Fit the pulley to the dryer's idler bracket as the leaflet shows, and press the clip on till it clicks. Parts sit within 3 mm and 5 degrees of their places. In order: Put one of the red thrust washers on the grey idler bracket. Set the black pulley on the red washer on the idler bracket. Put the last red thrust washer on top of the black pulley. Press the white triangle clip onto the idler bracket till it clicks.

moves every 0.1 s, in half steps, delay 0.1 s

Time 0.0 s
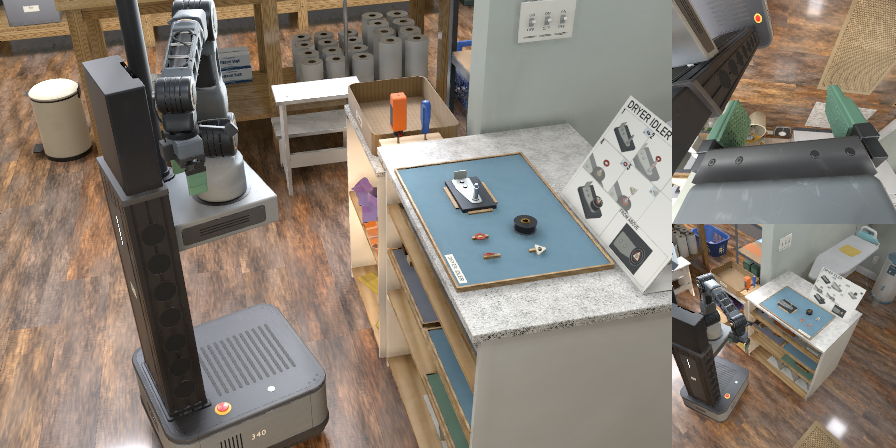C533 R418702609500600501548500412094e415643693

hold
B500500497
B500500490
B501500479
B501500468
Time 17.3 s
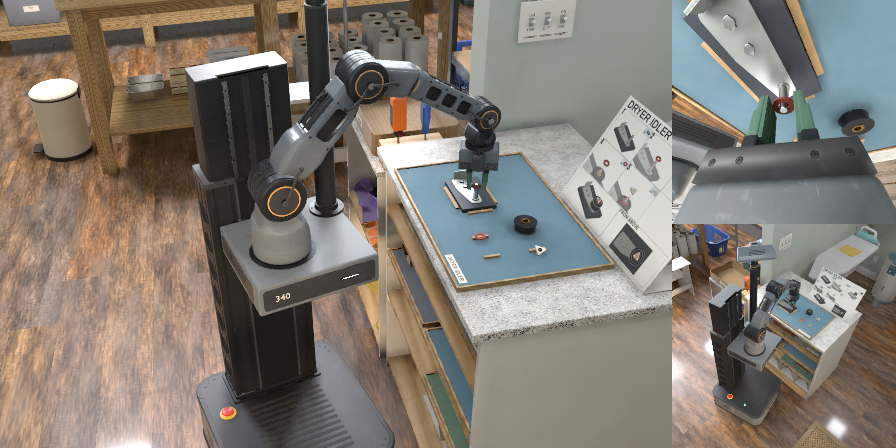C533 R580751676499600500599501484025e510662648

hold
hold
R499498502
hold
R500506500
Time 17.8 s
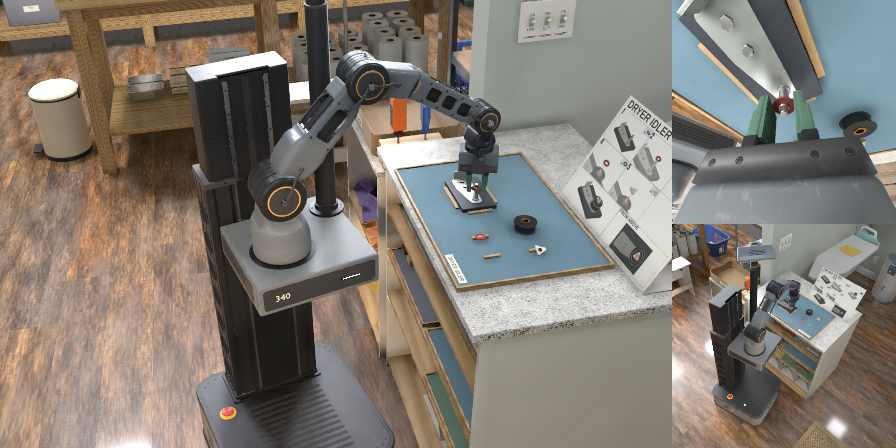C533 R580752675499600500599501484025e510663649

R500514500
R500526500
R500530500
R500524500
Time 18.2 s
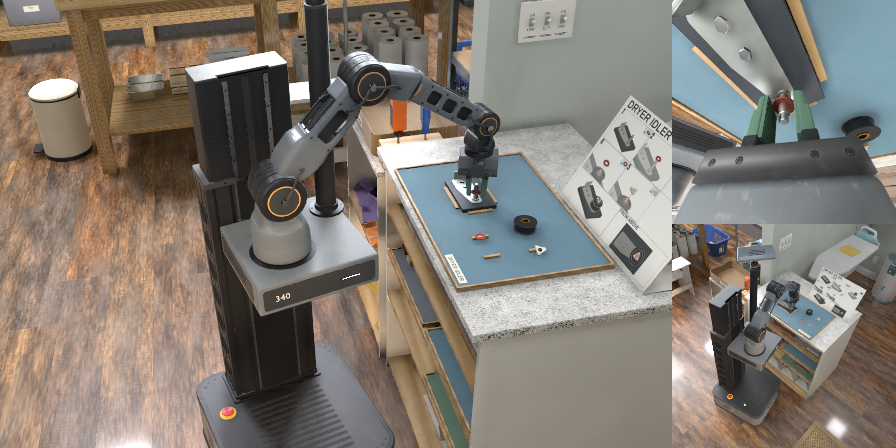C533 R580756675499600500599501484025e511664649

R500516500500500500511
hold
R499504502
hold
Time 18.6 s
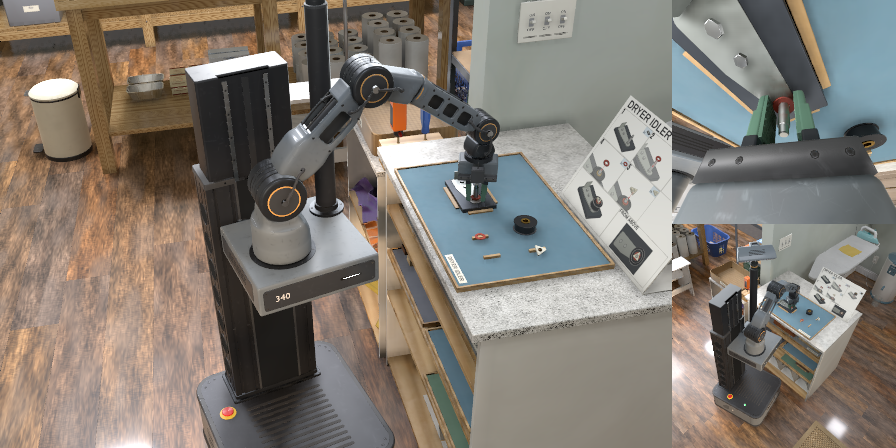C533 R580759675499600500599501484025e512665649

hold
hold
hold
hold
R501486498500502500538
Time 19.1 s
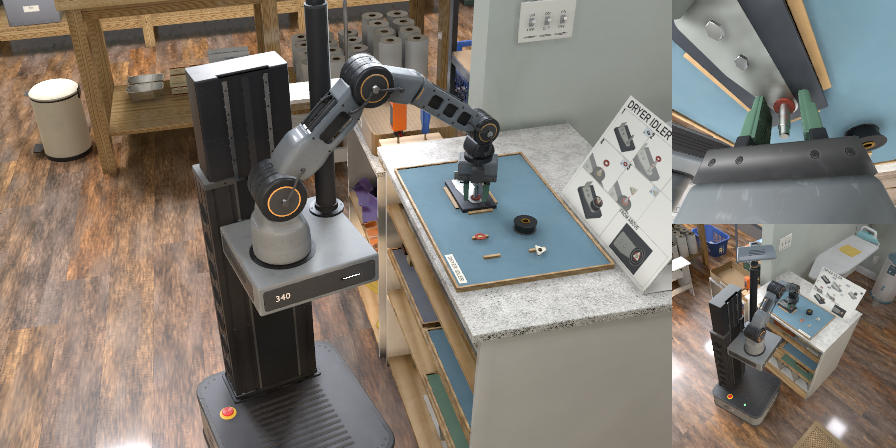C533 R580759676499600500599501484036e512665650

R502470494500506500500
R512444483501512498500
R525428470501516498500
R542432449500524500500
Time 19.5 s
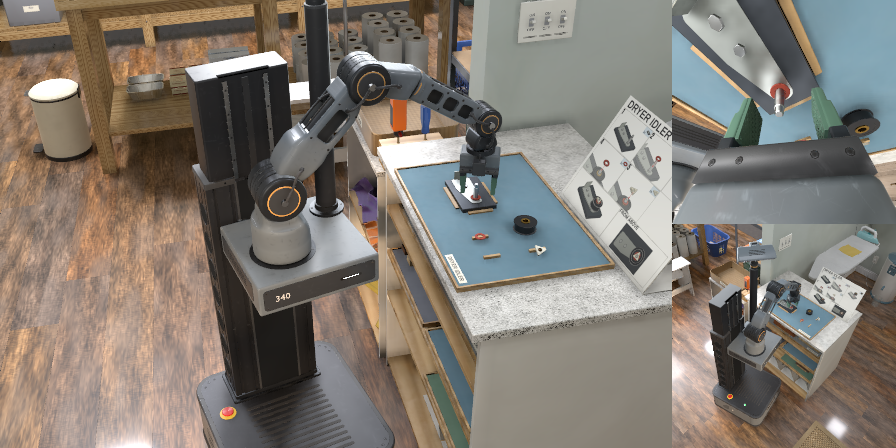C533 R582751673500600500598500478067e511663648

R554450431500534500500
R562474421500538500500
R562494421500538500500
R561520423498536499500
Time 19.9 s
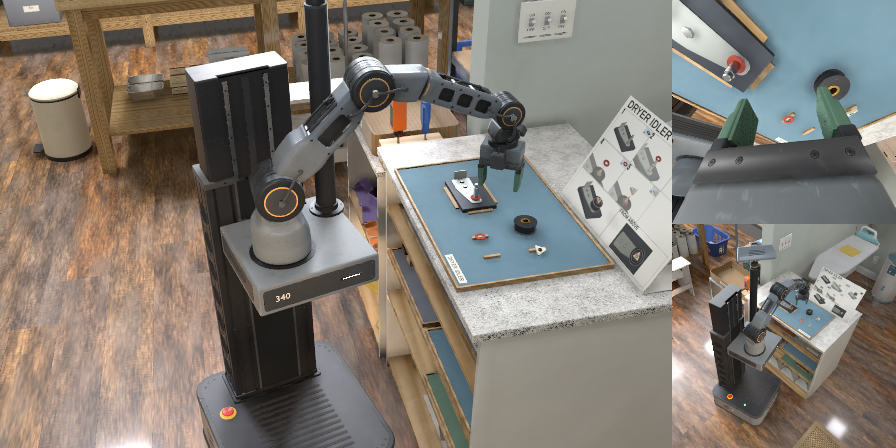C533 R593742659500600500590500456074e513664642

R559538424498532499500
R547548442500522500500
R530552461500514500500
R514542483499508497500
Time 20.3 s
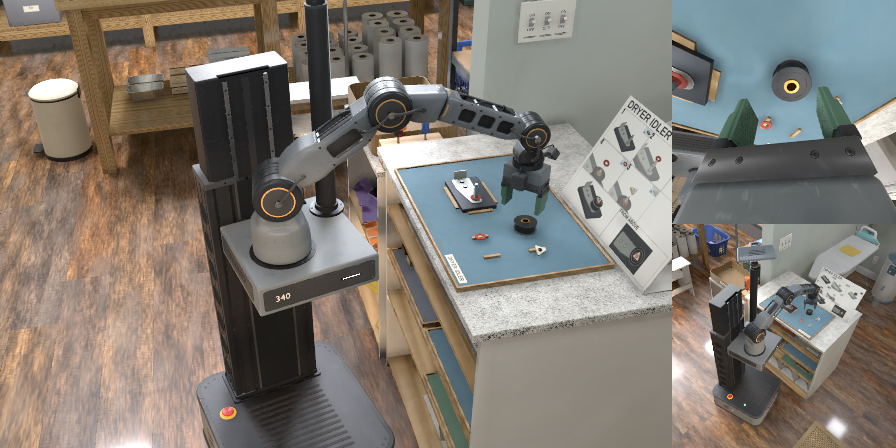C533 R604749646499600500579501439074e523674637

R506528494499504497500
R501512498
hold
R500500500500500500500
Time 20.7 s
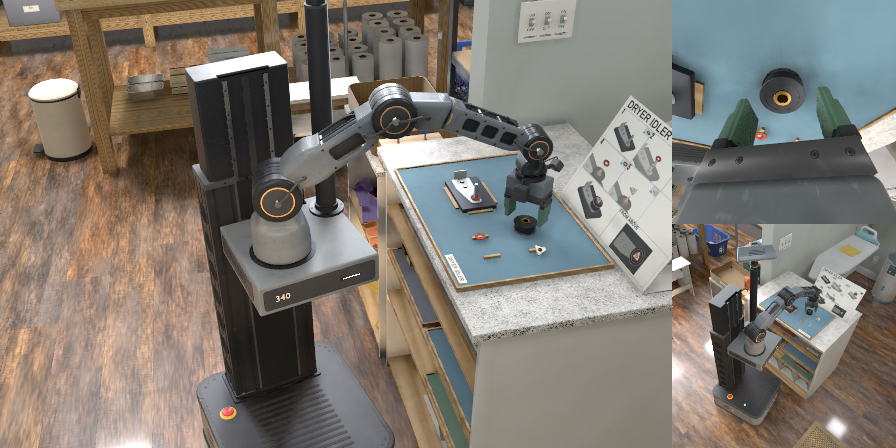C533 R605755644500600500577500437074e525677636

hold
hold
hold
R499508502
R501518503
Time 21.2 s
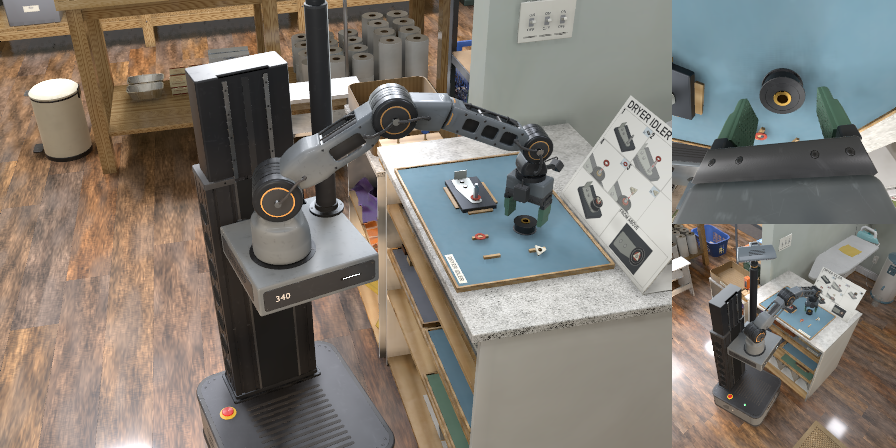C533 R605755644500600500577500436074e525677636

R501532504
R499536502
R497530501
R500520500500500500460
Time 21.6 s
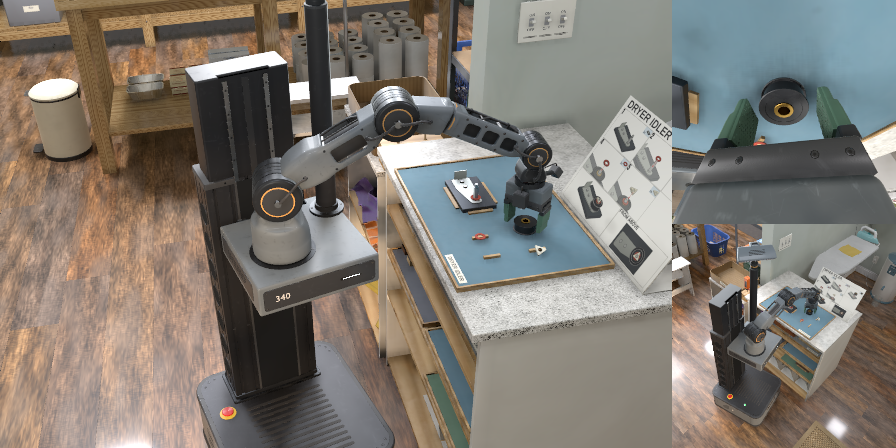C533 R605760645500600500577500436074e527680637

R500510500500500500460
R500506500500500500460
R500502500500500500460
R500500500500500500460
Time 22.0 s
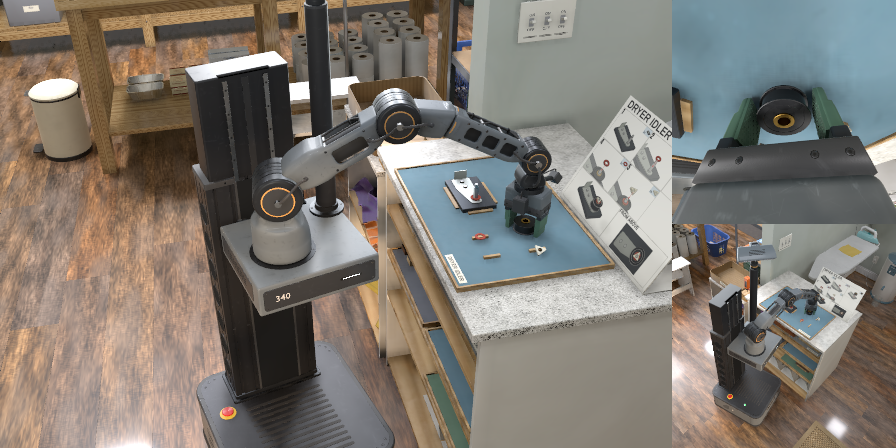C533 R605763645500600500577500436060e527681637

R500500500500500500490
R500500500500500500490
R500500500500500500490
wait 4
R496488505500502500500
R490476511500504500500
R477458526500510500500
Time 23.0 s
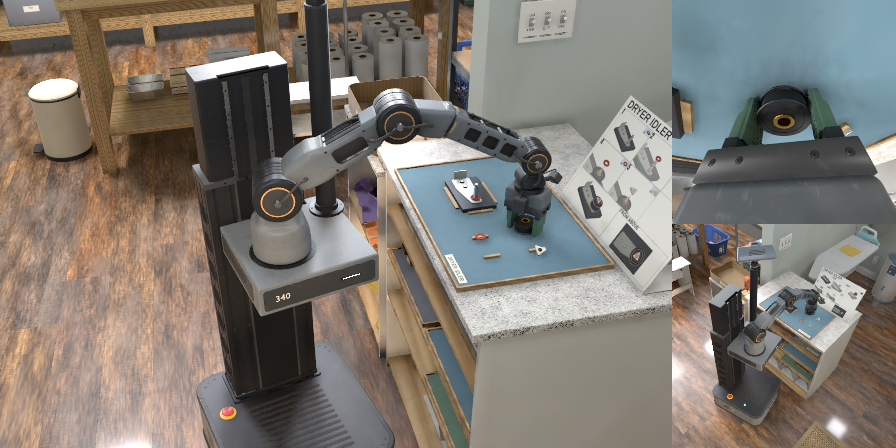C533 R605763645500600500577500436055e527680637

R465444541500518500500
R455438555500526500500
R450440562502532501500
R448448561502536501500
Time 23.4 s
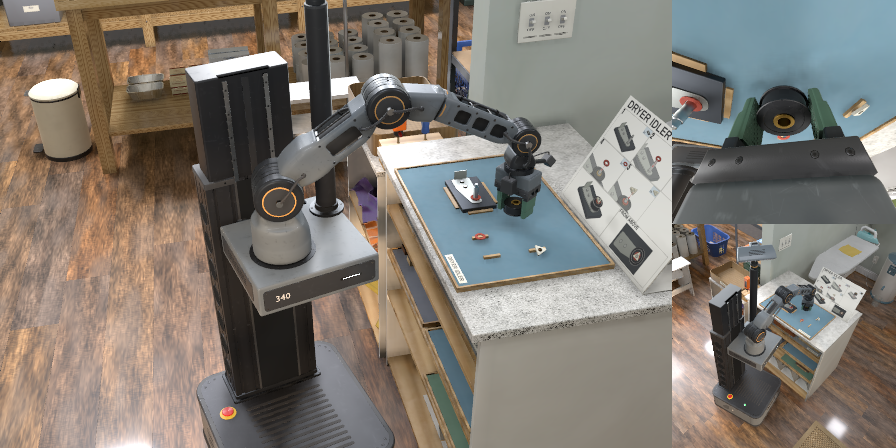C533 R599753653500600499569500427055e521672640

R448456561499538502500
R445466566499536502500
R446476569502530501500
R453498558502522501500
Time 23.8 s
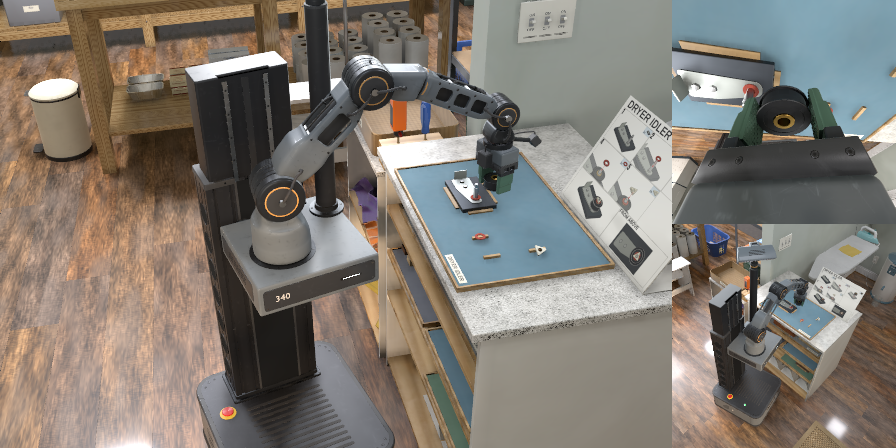C533 R588743666500600499547500412055e512663644

R465518541500514500500
R482526522499508502500
R493522508500506500500
hold
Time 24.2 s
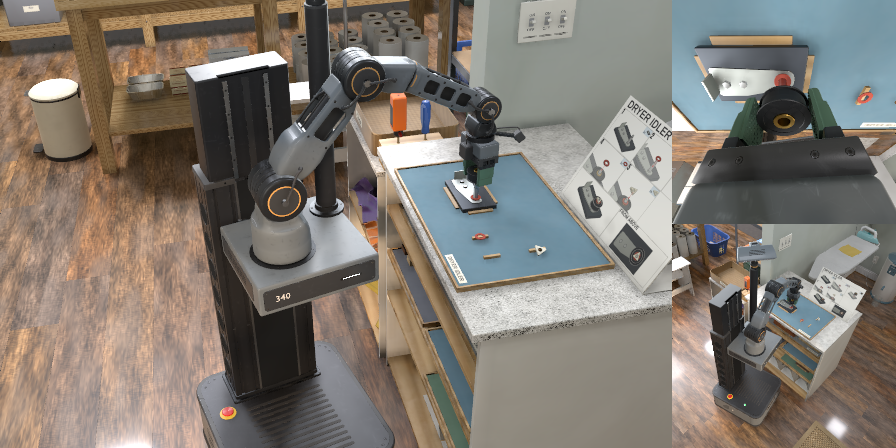C533 R580745675499600499536500407055e508661648

hold
hold
R500500500
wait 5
R498504499
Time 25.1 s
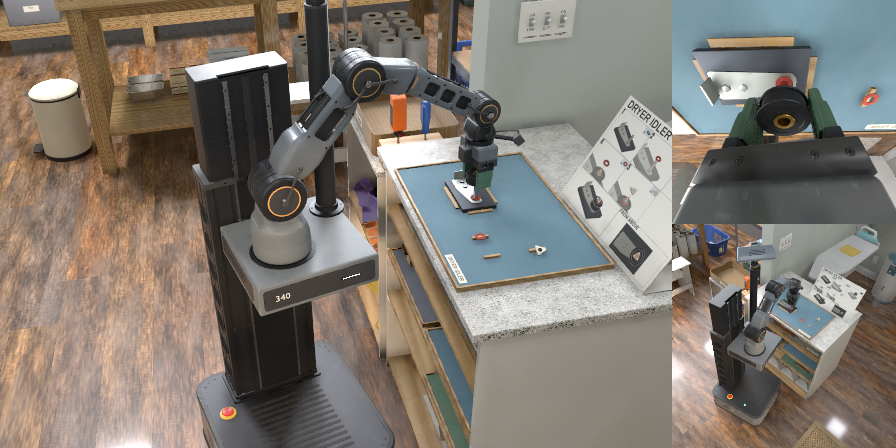C533 R580747676500600500535500406055e508661648

R499510497
R501514498
R500514500
R500514500
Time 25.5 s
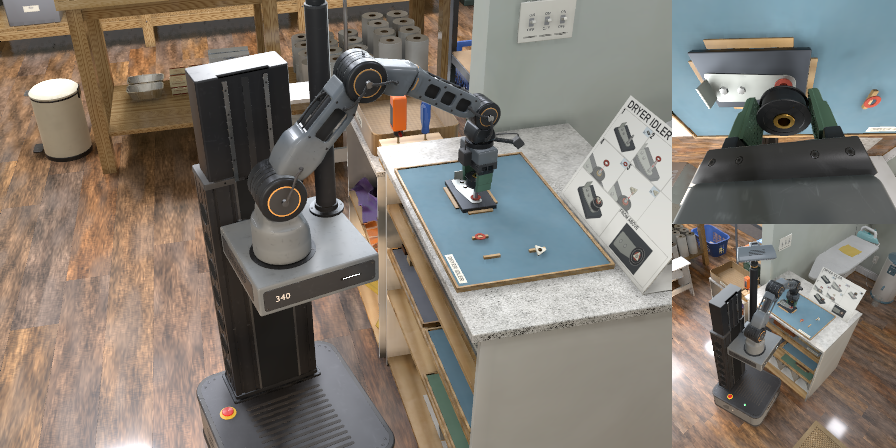C533 R580749675500600500535500406055e509662648

R500514500
R500510500
hold
hold
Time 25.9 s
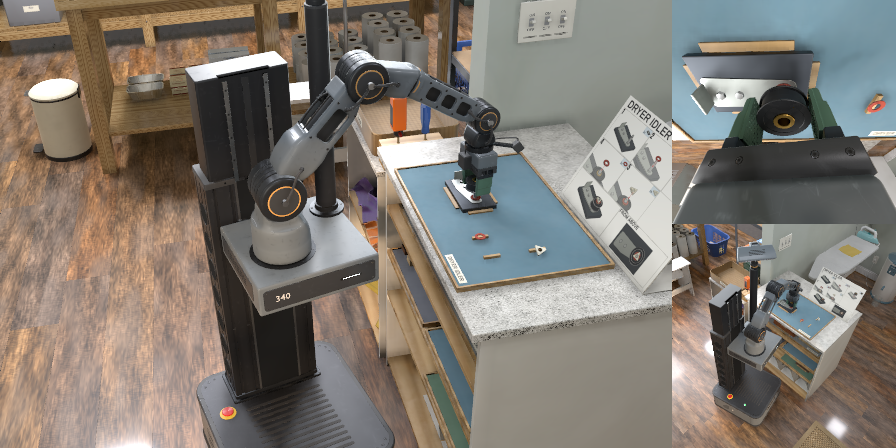C533 R580752675500600500535500406055e510662649

hold
R500506500
R500514500
R500524500
R500526500
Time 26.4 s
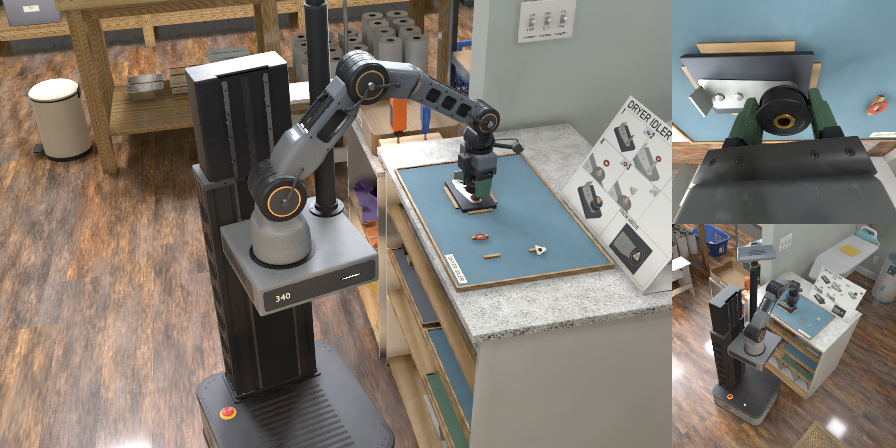C533 R580753676499600500535500406055e510663649

R500524500
R500516500500500500511
R500508500
hold
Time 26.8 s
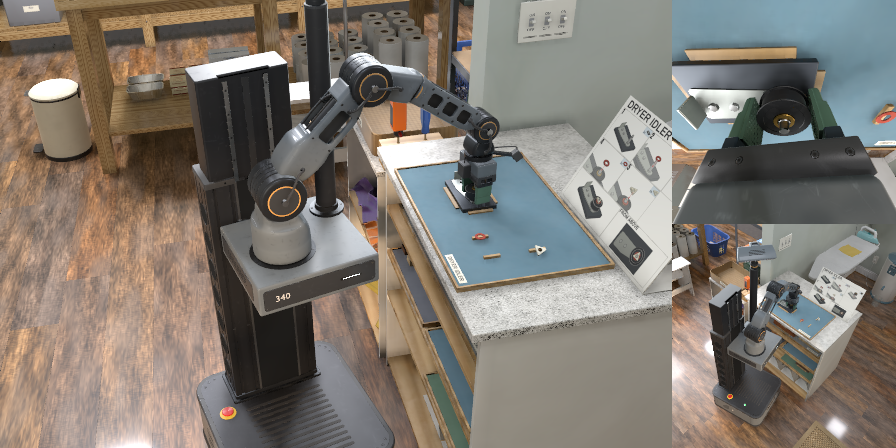C533 R580758675499600500535500406055e512665649

hold
hold
hold
hold
hold
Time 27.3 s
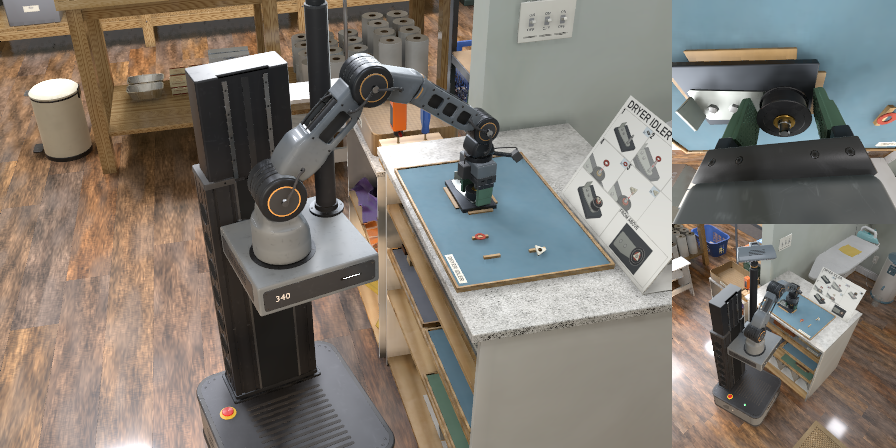C533 R580758676500600500535500406066e512665649

R498488499
R499472497502502501500
R499448496500504500500
R500430487500506500500
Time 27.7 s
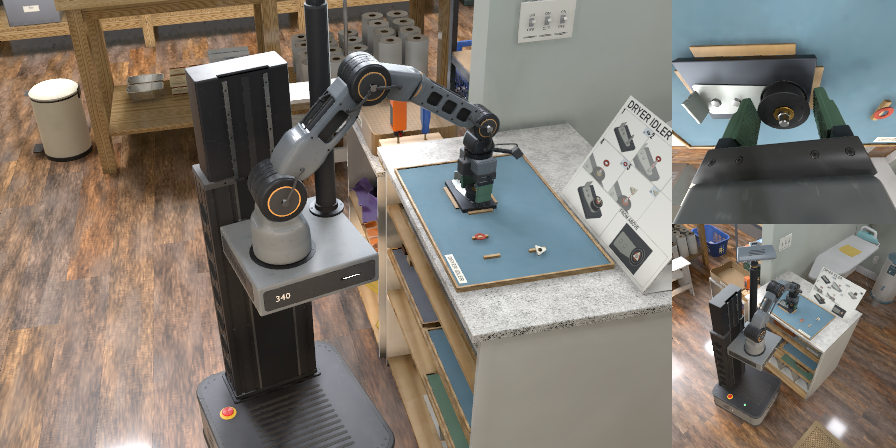C533 R580754675499600500534500406066e511664649

R497418470500510500500
R496420448500516500469
R493450424500520500500
R492488409500520500500
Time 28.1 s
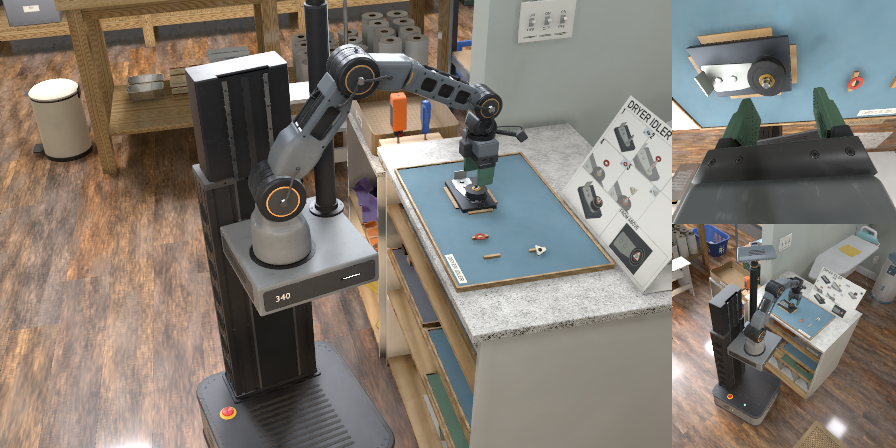C533 R579738668500600500526500403066e505658645

R492524403500520500500
R493544407500520500500
R493556418500518500500
R494560429498514499500
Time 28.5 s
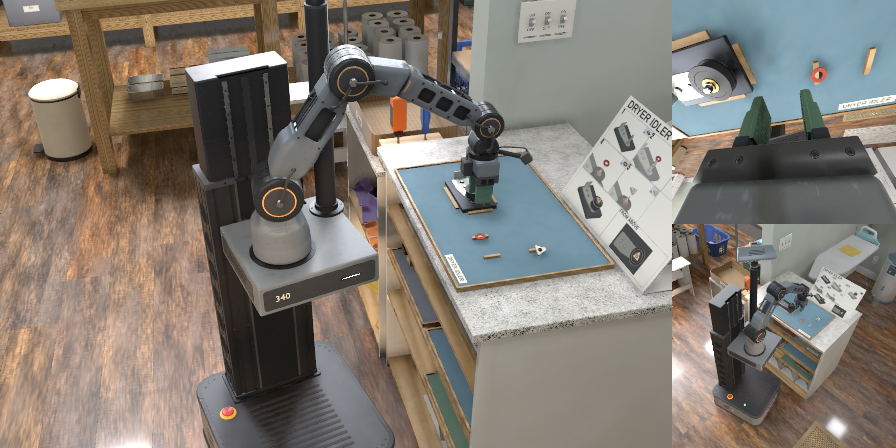C533 R578744648500600501511501401036e503655637

R495556444498508499500
R495548458500504500500
R497532476500504500500
R498520487
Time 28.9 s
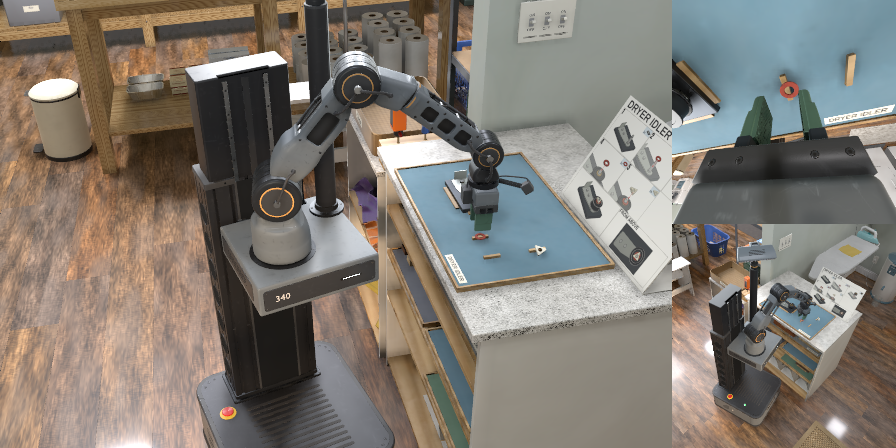C533 R577755637500600501506501400035e506657633

R499510496
hold
hold
hold
hold
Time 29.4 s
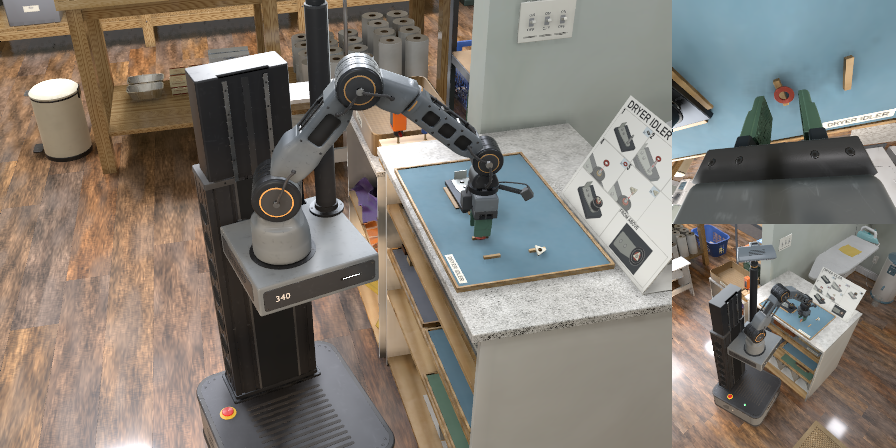C533 R577757636500600500505500400035e507658632

R500510500
R502520501
R501524498
R500520500500500500465
R500514500
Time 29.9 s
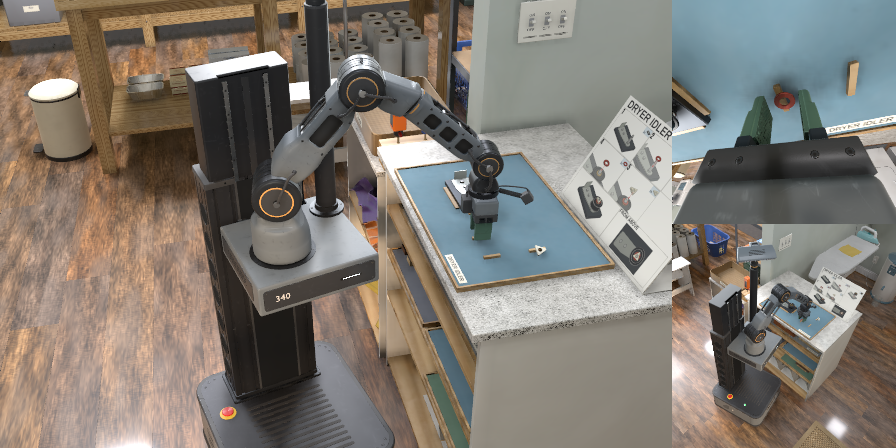C533 R577760636500600500505500400035e509659632

hold
R500502500
hold
hold
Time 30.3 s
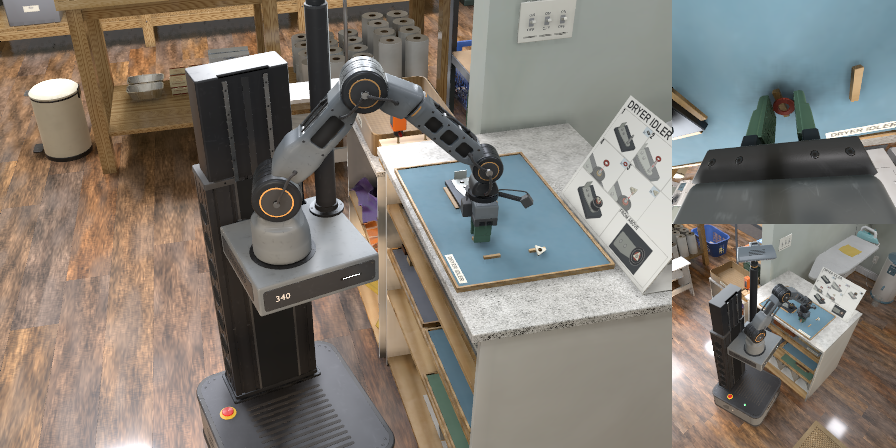C533 R577762636500600500505500400026e510660632

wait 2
R501490504500502500500
R500476513500506500500
R501458534500514500500
R503450554500524500500
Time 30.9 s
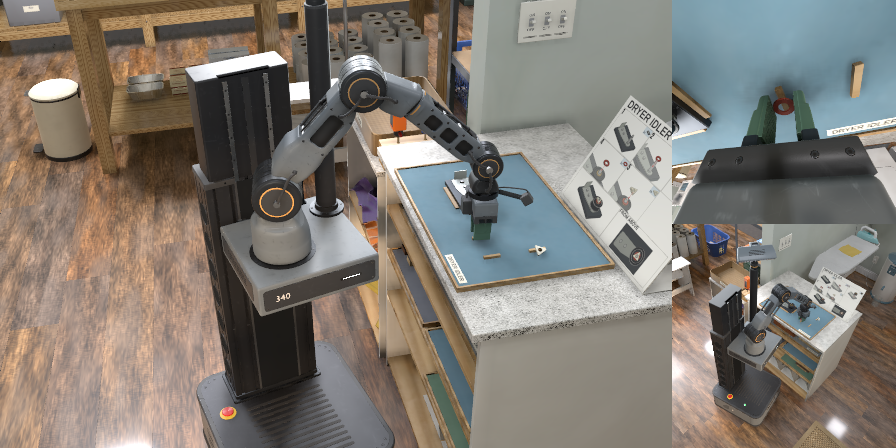C533 R577760637500600500503500400025e509659633

R505450563500530500500
R505456561500534500500
R505464556500538500500
R505470556501538503500
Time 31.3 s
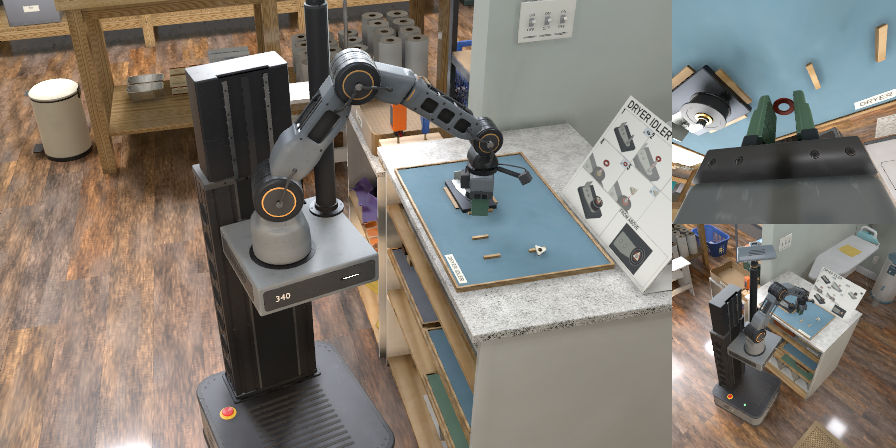C533 R578750649500600500483500402025e505657637

R505472556502538501500
R504474558500538500500
R504480564500536500500
R506488571500534500500
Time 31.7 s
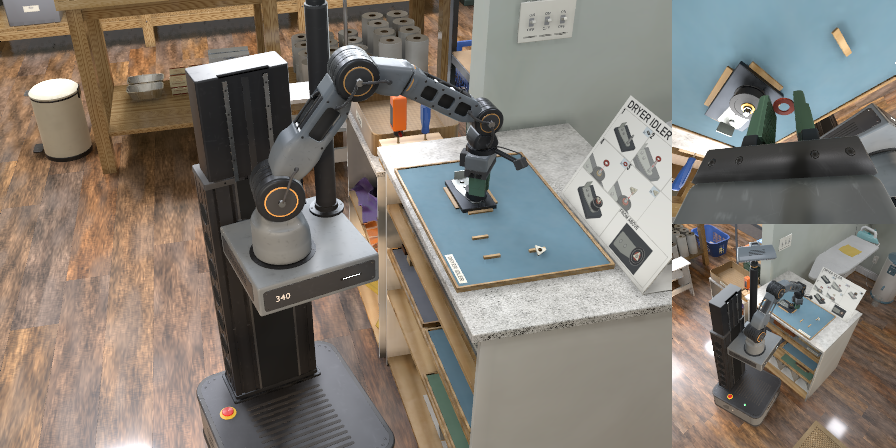C533 R579744661500600500456500410025e505657642

R506506565500526500500
R504522552502520501500
R501528528502512501500
R501522511
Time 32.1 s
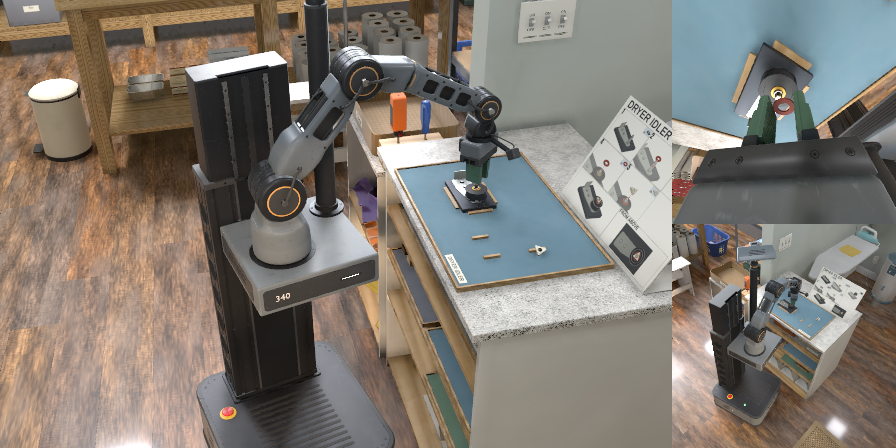C533 R580744674499600500439499421025e507660647

R499512502501502498500
hold
hold
hold
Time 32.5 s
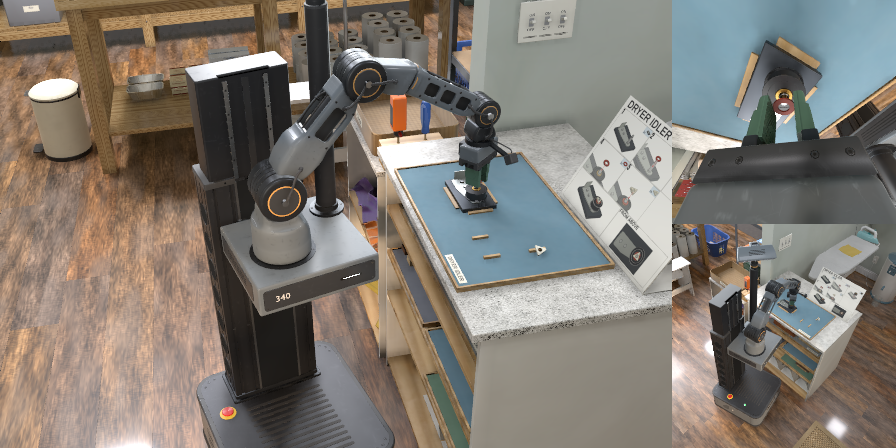C533 R580747676500600500437500423025e508661648

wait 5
R500504500
R500508500499500502500
R500512500
R500514500
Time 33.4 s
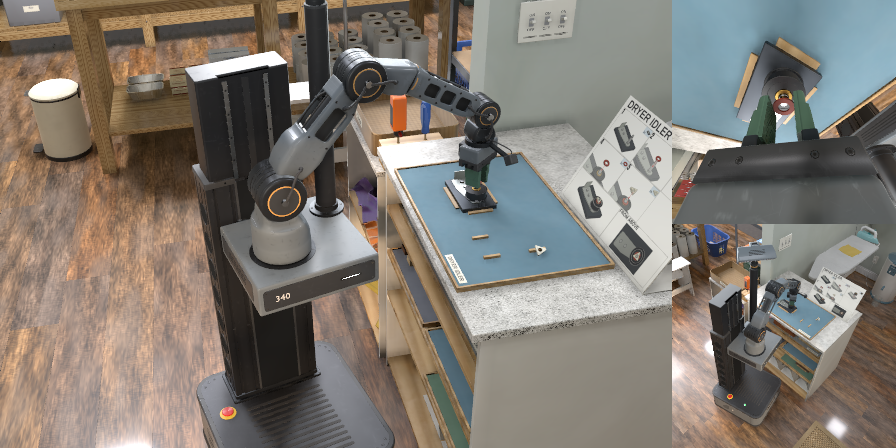C533 R580748676499600500437499423025e509662648

R498518499
R498516499
R500510500
hold
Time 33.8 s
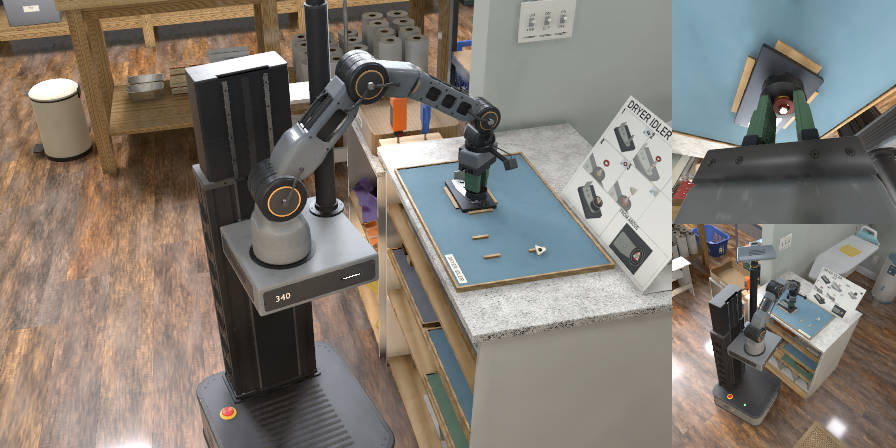C533 R580751676499600500437499423025e510662649

hold
hold
hold
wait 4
R501500498504500506500
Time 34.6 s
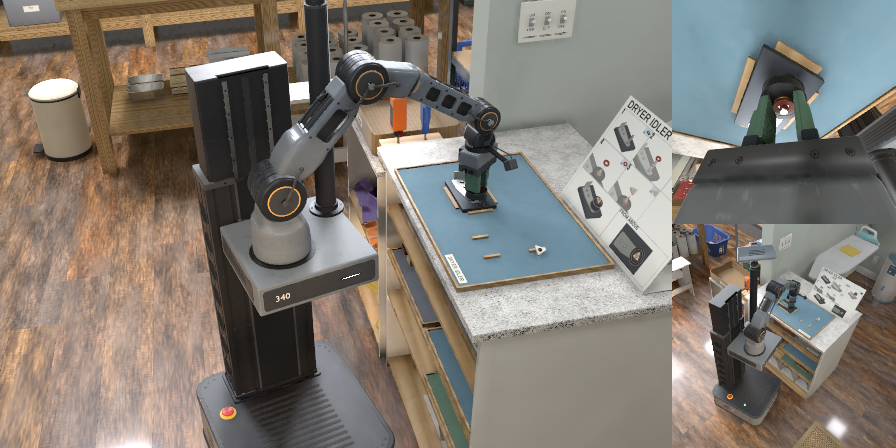C533 R580751676499600500437499423025e510663649

R501496498510500509500
R501500498508500509500
R500504500
R500506500
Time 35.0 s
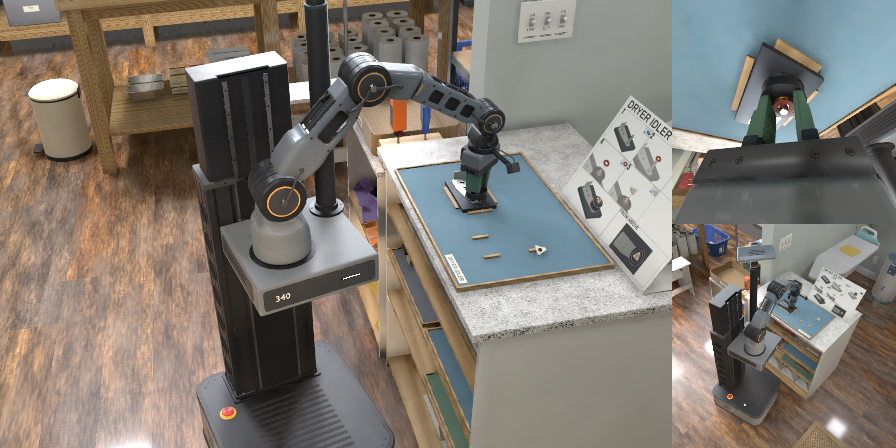C533 R580751675494600504437499422025e511664648

R500504500
hold
hold
R500500500
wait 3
R500500500500500500511
hold
hold
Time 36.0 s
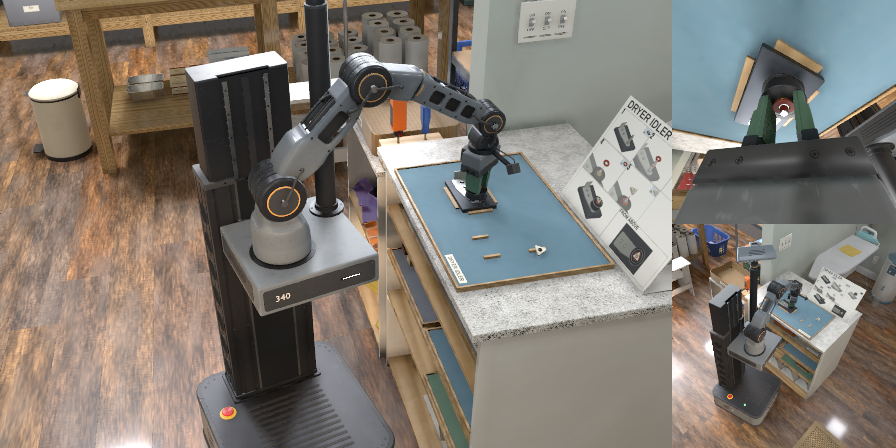C533 R580752676494600504437499422025e512664648

hold
hold
hold
hold
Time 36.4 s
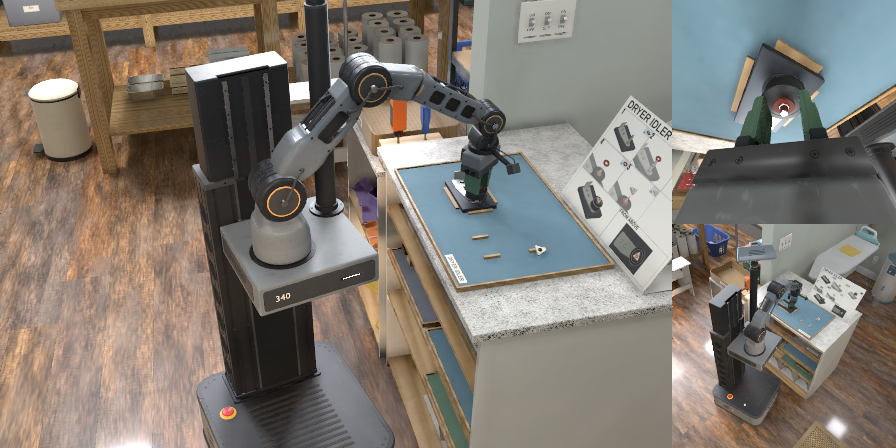C533 R580752676494600504437499422036e512664648

hold
R502490494500502500500
R508480484502504501500
R519468460504510501500
R530462434507514504500
R541464414511522506500
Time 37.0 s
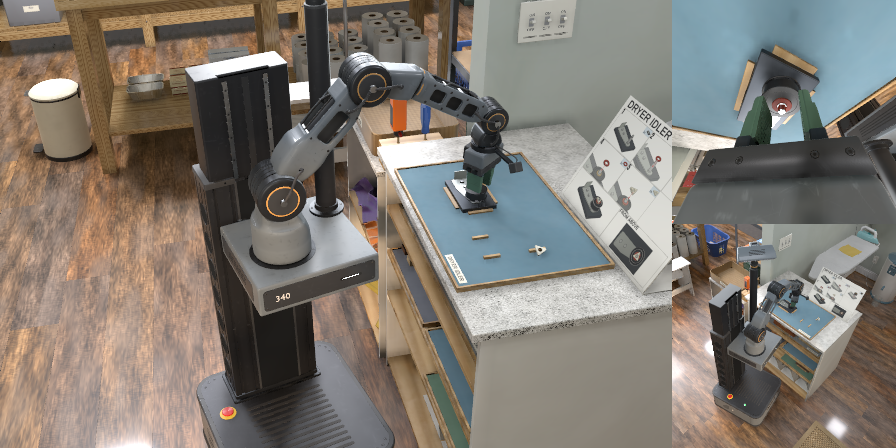C533 R582748672493600506434500425036e511663646

R543472407515528507496
R543482409516532508500
R541488414516532509500
R539494420516534509500
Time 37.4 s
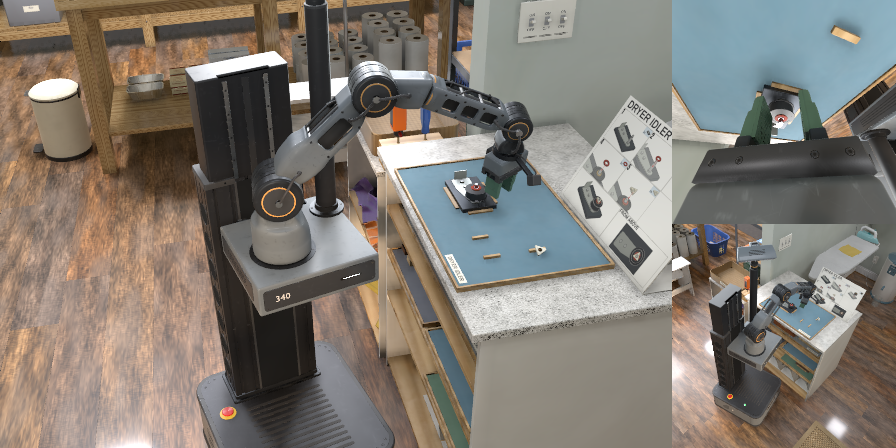C533 R591742653491598517421503439036e516665636

R540498423516534508500
R541506419516534508500
R543514413516534508500
R545532414516530508500
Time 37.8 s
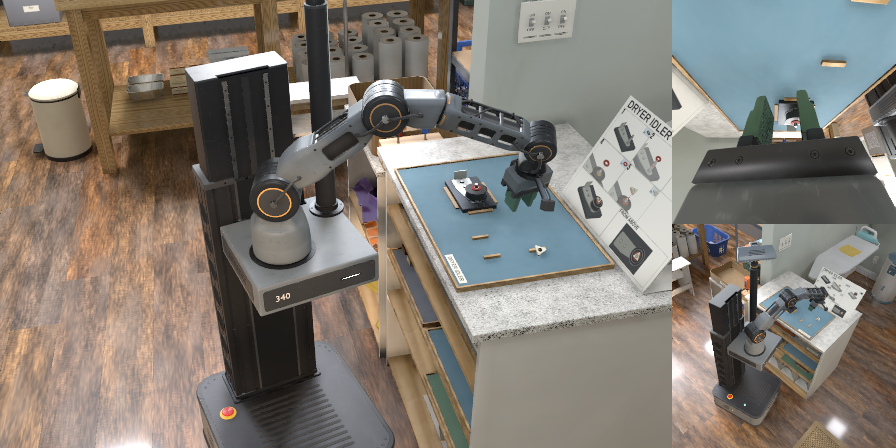C533 R600741637490595531408503460032e522673626

R543546421513524506500
R530556447509518505500
R518558472506512502500
R507546492504508501500
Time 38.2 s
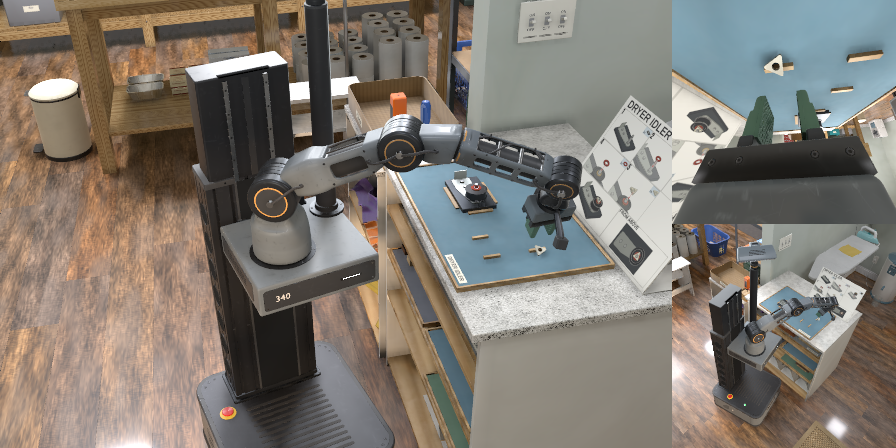C533 R608750621492591542403501478032e530688616

R504530501
R501512503500502500500
hold
hold
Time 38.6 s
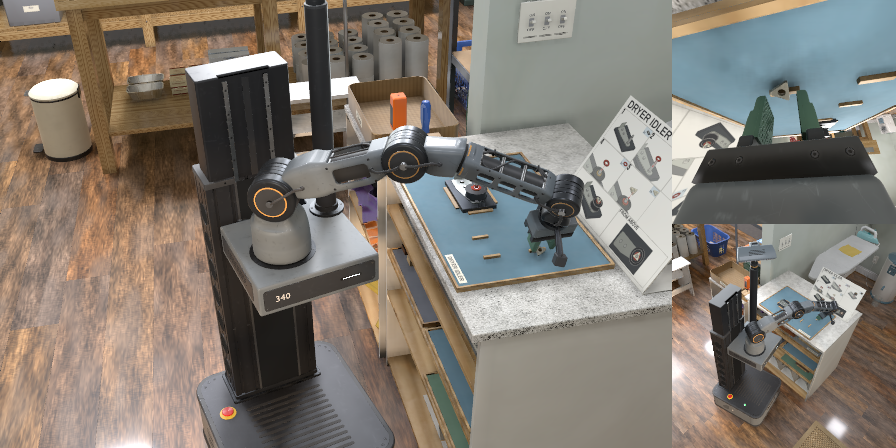C533 R609757620493590544402501482032e532693615

hold
hold
R503510505499504502500
R504520512497508503500
R504522514
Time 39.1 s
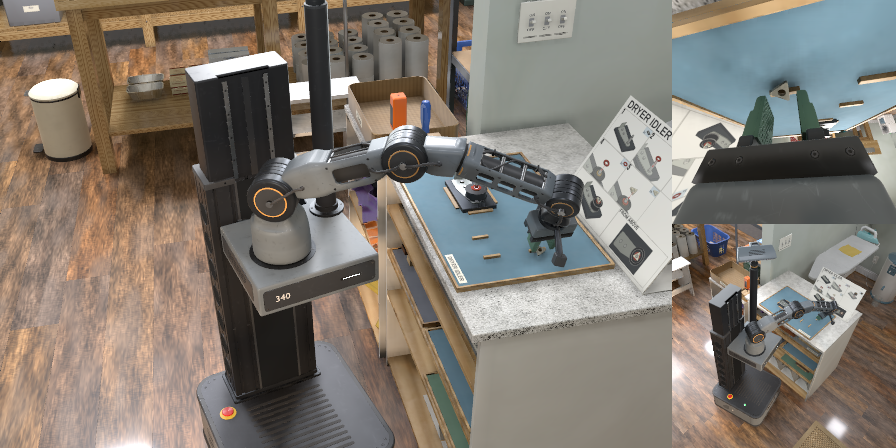C533 R609757621493590543402501482032e532693615

R501516511500502500468
R501512504
hold
hold
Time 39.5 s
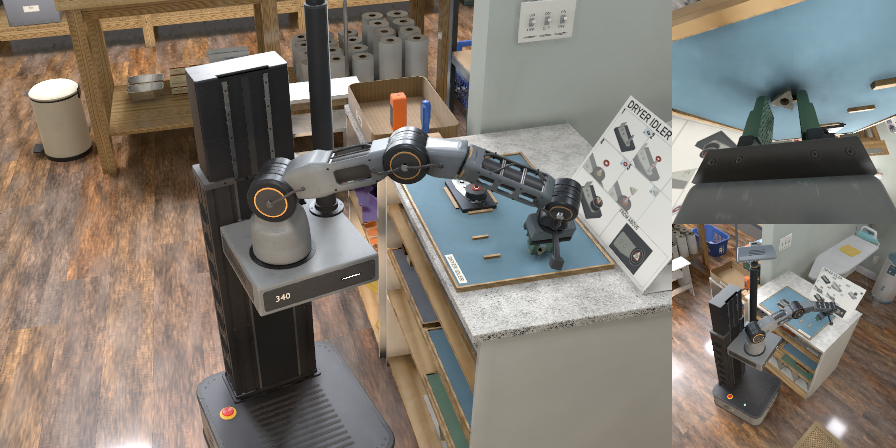C533 R610761623493590543401499485032e533694616

hold
hold
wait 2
R496494507498500499500
R490482518496500499500
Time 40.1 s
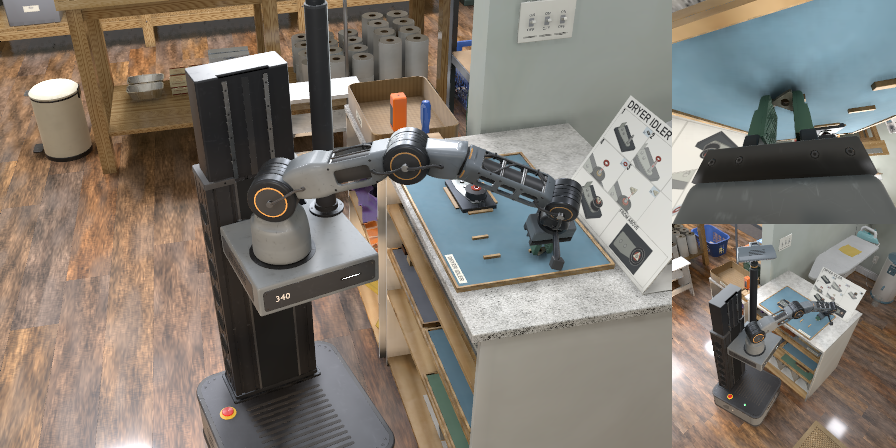C533 R610761623493590543401499485023e533694616

R478470541494500500500
R467464563490500499500
R457462579484498497500
R452464587480498498500
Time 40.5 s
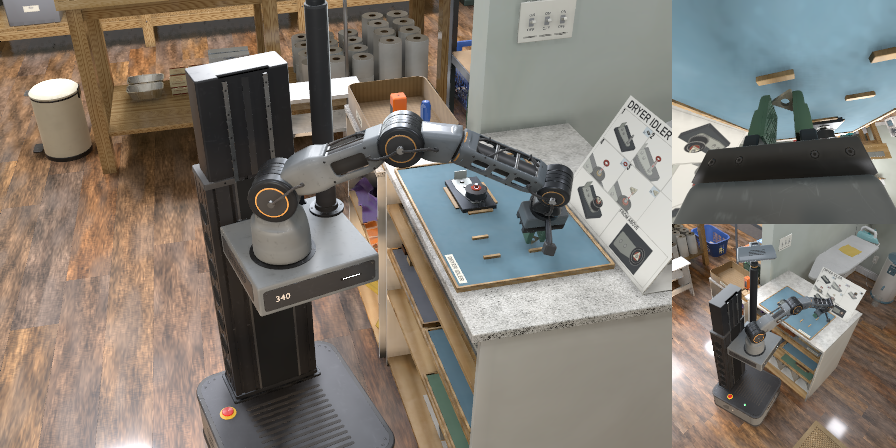C533 R606756631494592539401499485023e529683621

R451468591475496498500
R453472592472496497500
R452474594470496494500
R450476595472498495500
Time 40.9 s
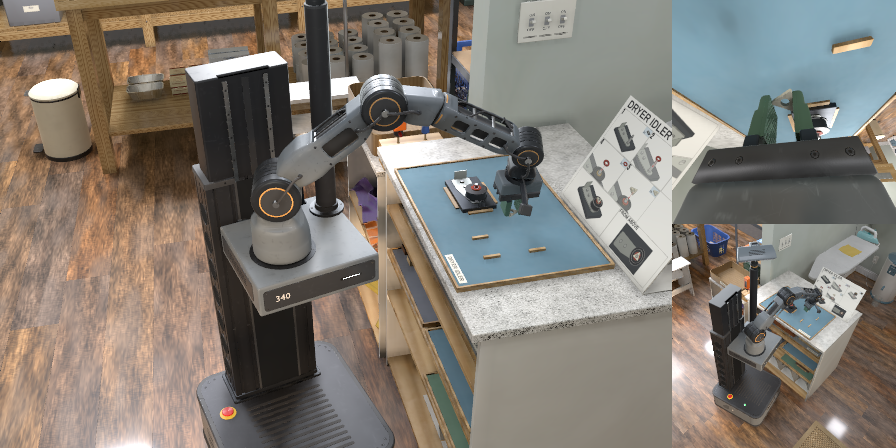C533 R596750649495597522401499483023e519669633

R451480591478498497500
R455486586482498498500
R460494575488498498500
R469500561492500499500
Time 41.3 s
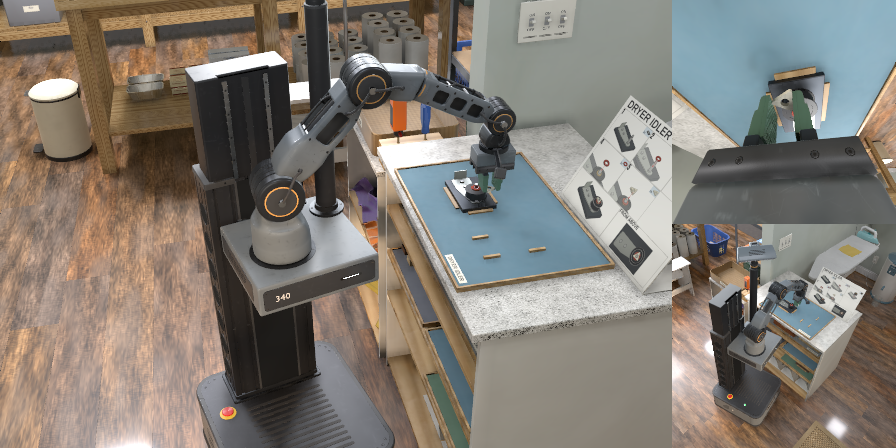C533 R585746668498600504402499482023e511662644

R481508538496500501500
R489512520
R496510507500500500500
hold
